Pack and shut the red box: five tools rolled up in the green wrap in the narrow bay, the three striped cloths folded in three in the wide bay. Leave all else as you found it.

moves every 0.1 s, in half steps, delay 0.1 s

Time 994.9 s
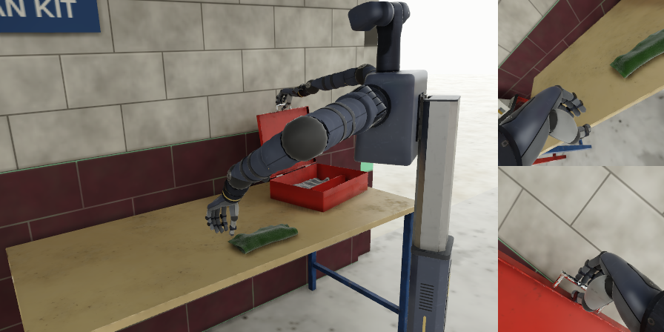C515 R539559792458582539440443556023t515526624i521564625m504565625r488564621l472566609e628520703 L479624538501600499560499420024t515473624i521434625m504434625r488433621l472431609e528539457

Rr500503500
Rt500499501m500501500
Rt500498500r500501500
R497502501t500497500
hold
R498500499
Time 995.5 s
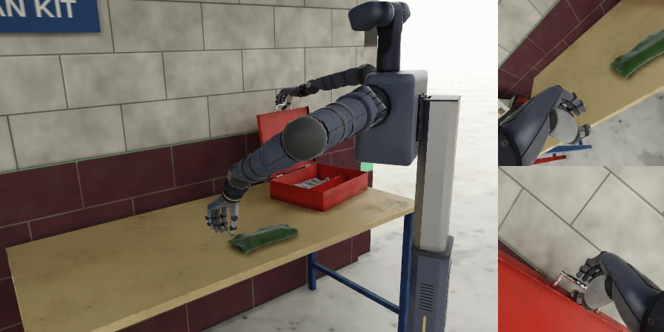C515 R540559792459582539440443556025t515527624i521567625m504568625r488568621l473571609e628520703 L479624538501600499560499420024t515473624i521434625m504434625r488433621l472431609e528539457

R507488492t500497501
R516470484t500493500i500504500m500504500r500504500l500503500
R526454476t500486500i500512500m500512500r500511500l500512500
R535450465t500481499i500520500m500518500r500519500l500519500
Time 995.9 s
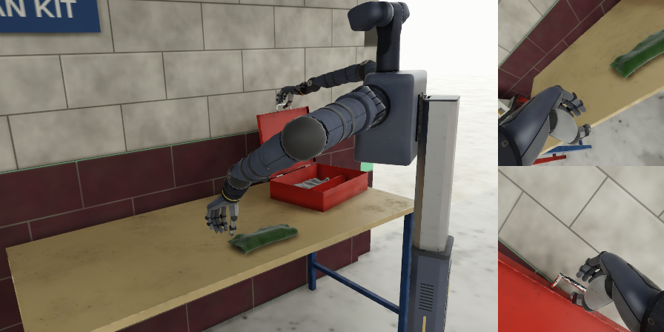C515 R542555789459582539440443556033t515522624i521570625m504570625r487571621l473573609e630515702 L479624538501600499560499420024t515473624i521434625m504434625r488433621l472431609e528539457

R542464453498500496500t500477500i500523500m500523500r500518501l500521497
R548484447496500495500t500476499i500524500m500522501r500524500l500518494
R551496446494500494500t500482499i500517499m500519500
R552498445494500494500l500508496
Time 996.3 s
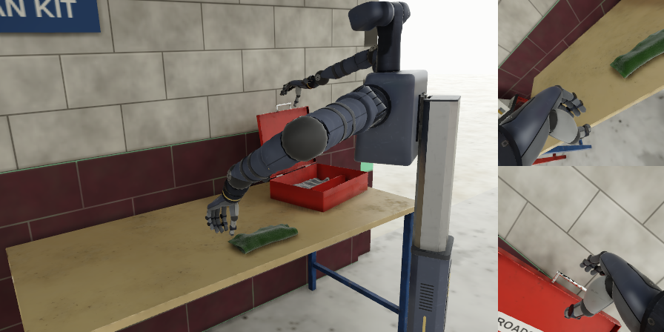C515 R551549779460584538439445557092t515493624i521601626m504598626r487598622l472599605e639500696 L479624538501600499560499420024t515473624i521434625m504434625r488433621l472431609e528539457

R553498443496500495500i500503499r500506499
R551498442496500495500
R546498446494500494500i500501500r500502500
R539498454
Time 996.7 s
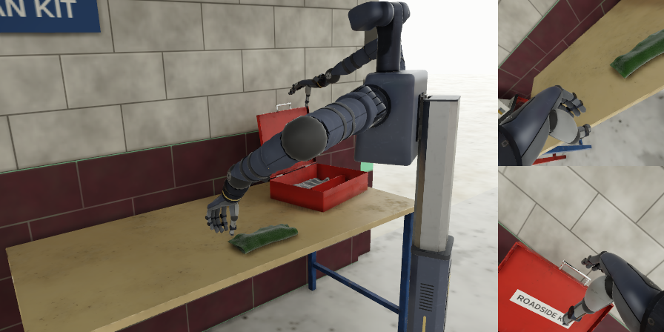C515 R562549766463586535438449559096t515488623i521606624m504606626r487607621l472604602e647487688 L479624538501600499560499420024t515473624i521434625m504434625r488433621l472431609e528539457

R529498466498500496500t501500500e528482477
R520500477498500496500e521490484
R510502487e510494492
Rt499500500e502498497
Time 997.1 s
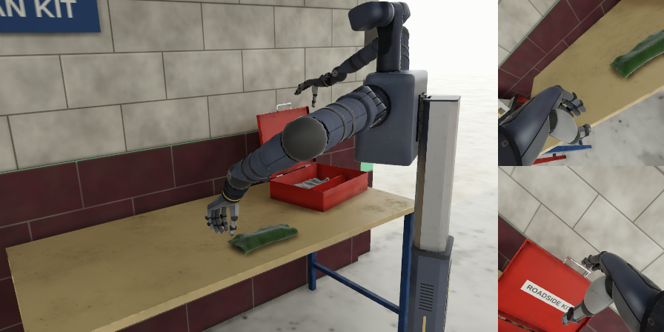C515 R568549759465587533437452560096t516488623i521606624m504606626r487607622l472604602e653482682 L479624538501600499560499420024t515473624i521434625m504434625r488433621l472431609e528540457

hold
hold
R500498500
hold
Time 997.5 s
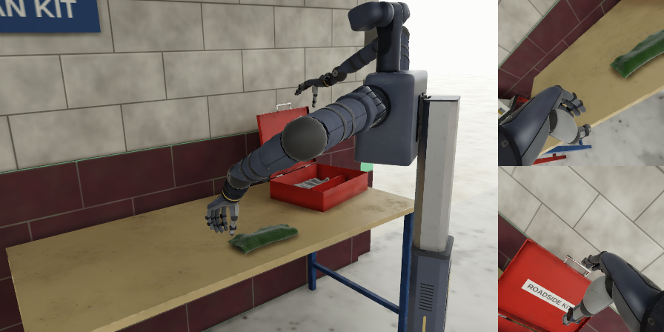C515 R568549759465588533436452560096t515488623i521606624m504606626r487607622l472604602e653482682 L479624538501600499560499420024t515473624i521434625m504434625r488433621l472431609e528540457

hold
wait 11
R502500501
R508504502497500501500
R517508503496502500500
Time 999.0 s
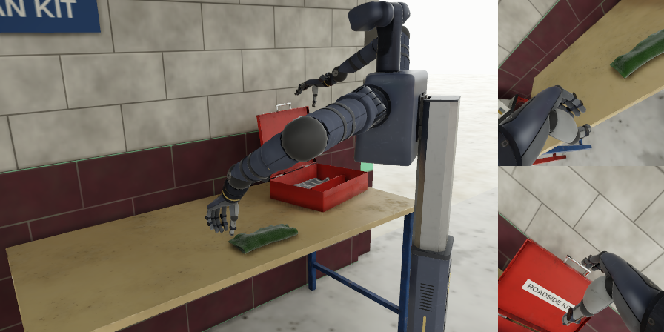C515 R568549759465588533436452560096t515488623i521606624m504606626r487607622l472604602e653482682 L479624538501600499560499420024t515473624i521434625m504434625r488433621l472431609e528540457

R527512505493504500500
R535518504490504501500
R539524505487504502500
R544532505485506502500
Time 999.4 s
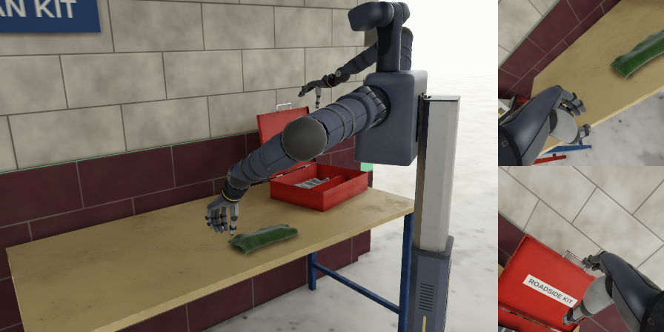C515 R574551760465589529438455564096t515488623i521606624m504606626r487607622l472604602e658485682 L479624538501600499560499420024t515473624i521434625m504434625r488433621l472431609e528540457

R546540502483506501500
R546550497480506502500
R542560492477504503500e546552509
R537568485476504502500e547562511
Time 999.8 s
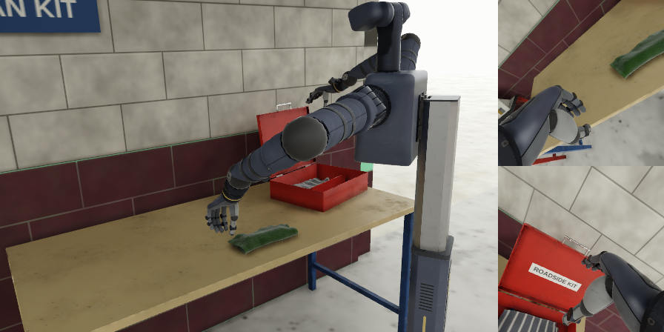C515 R583560760465592519442462572096t515488623i521606624m504606626r487607622l472604602e666492683 L479624538501600499560499420024t515473624i521434625m504434625r488433621l472431609e528540457

R529576478474502501500e541566513
R517584471470500499500e530570516
R504590463469498498500e522576518
R488592453469496498500e514580520
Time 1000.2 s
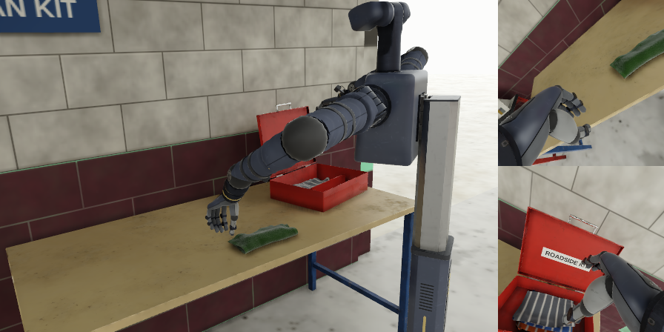C515 R590577754464593501443477579096t515488623i521606624m504606626r487607622l472604602e675506686 L479624538501600499560499420024t515473624i521434625m504434625r488433621l472431609e528540457

R473592444470492496500e504582521
R459590436472488493500e490584524
R445584428473486491500e480582525
R433574425475484487500e462574529
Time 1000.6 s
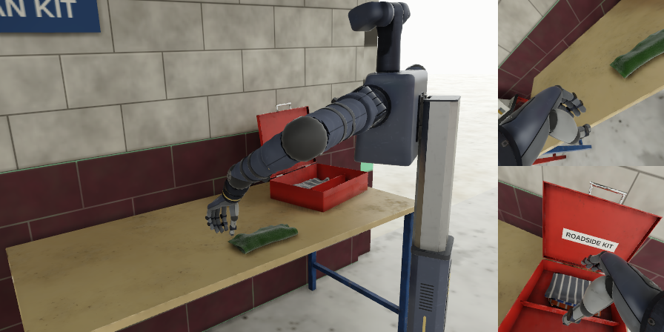C515 R585597742467592477438497579096t515488623i521606624m504606626r487607622l472604602e676524691 L479624538501600499560499420024t515473624i521434625m504434625r488433621l472431609e528540457

R423564422480480483500
R416558415486478480500e434566533
R409558402490474473500e413556532
R407550394497472466500e396546531
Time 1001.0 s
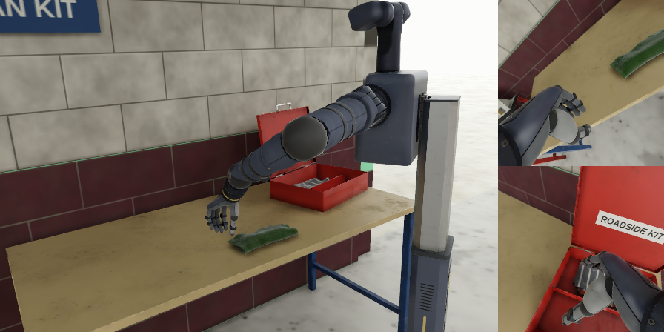C515 R569612723483590459429517568096t515488623i521606624m504606626r487607622l472604602e665540697 L479624538501600499560499420024t515473624i521434625m504434625r488433621l472431609e528539457

R413540400508472463500e385536525
R418524414519476465500e378520518
R420504431531480467500e377502511
R424490443541484473500e378496502
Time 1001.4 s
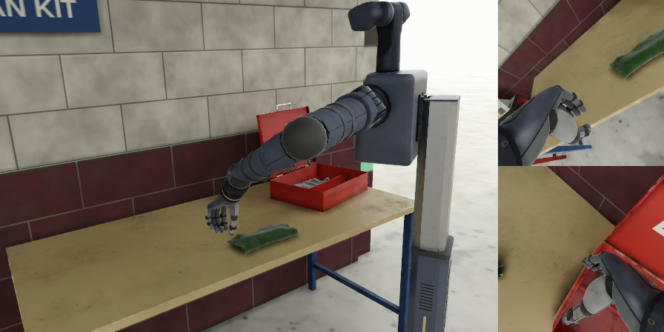C515 R551621703515592463424535554096t515488623i521606624m504606626r487607622l472604602e641548703 L479624538501600499560499420024t515473624i521434625m504434625r488433621l472431609e528539457

R432490443546490478500e384500492
R442502429543496486500
R449508414541498494500
R451506406536500505500e409538465
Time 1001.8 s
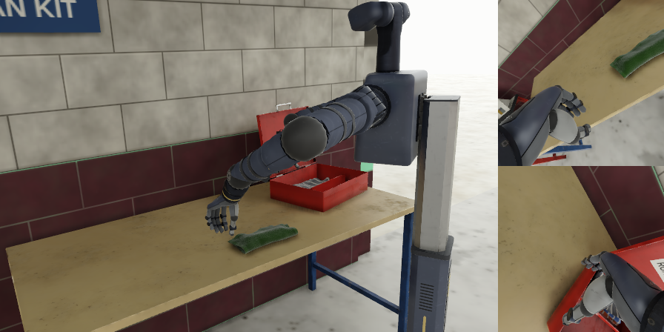C515 R536620690533594494425530559096t515488623i521606624m504606626r487607622l472604602e615548702 L479624538501600499560499420024t515473624i521434625m504434625r488433621l472431609e528540457

R452500397530502516500e420546459
R457494393525504524500e426544456
R460486395520504528500e434542454
R465482398514506531500e443540452
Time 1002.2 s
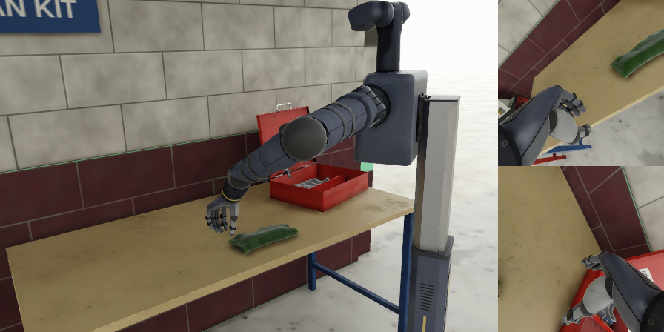C515 R525620669524596517424507565096t515488623i521606624m504606626r487607622l472604602e597557693 L479624538501600499560499420024t515473624i521434625m504434625r488433621l472431609e528540457

R471476404508506533500e450534454
R478474412504506533500e458532457
R483474423500506531500e466530459
R489474433498506527500
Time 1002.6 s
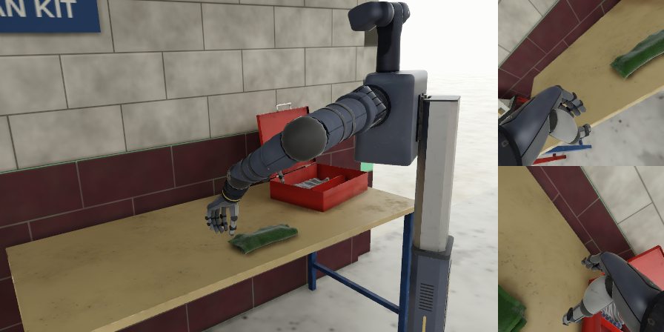C515 R518615648501597524429484568096t515488623i521606624m504606626r487607622l472604602e585565683 L479624538501600499560499420024t515473624i521434625m504434625r488433621l472431609e528540457

R492476444498504522500
R494478455498504520500
R497484466496504514500
R500490481498502508500
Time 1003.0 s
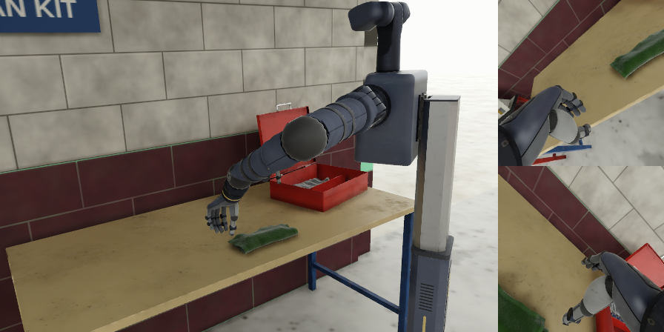C515 R515610636484596523435472571096t515488623i521606624m504606626r487607622l472604602e580569676 L479624538501600499560499420024t515473624i521434625m504434625r488433621l472431609e528539457

R500496493498500503500
R500500500499500502500
hold
hold
